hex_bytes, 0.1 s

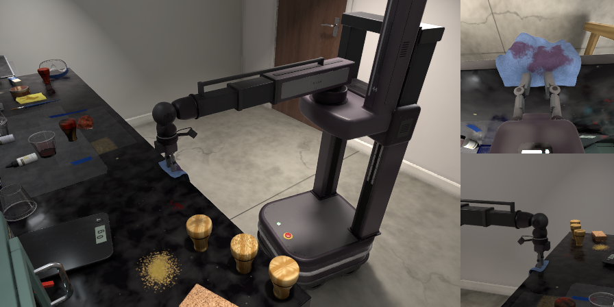R -207 602 887, 0 100 0, 60 0 -80, 22. Camera 1515, 0 53 85, 100 1 0

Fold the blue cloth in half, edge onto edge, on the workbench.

7717FD805800800800B14
